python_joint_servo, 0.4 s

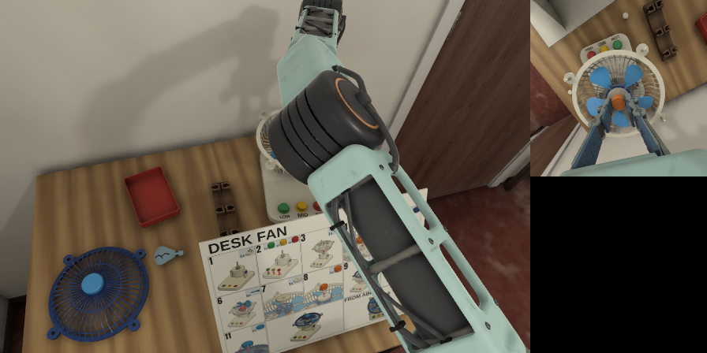R joints -24 72 -57 58 56 74 168, 684 6 176, 0 0 -100, 19 98 0, 28. Torso joints 442. Base. Camera 124 242 807, 56 -16 -81, -21 -98 4
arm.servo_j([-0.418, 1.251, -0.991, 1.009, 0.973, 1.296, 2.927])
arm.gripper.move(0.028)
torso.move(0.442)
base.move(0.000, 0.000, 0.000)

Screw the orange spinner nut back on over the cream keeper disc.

arm.servo_j([-0.421, 1.253, -0.993, 1.013, 0.978, 1.292, 2.954])
arm.gripper.move(0.044)
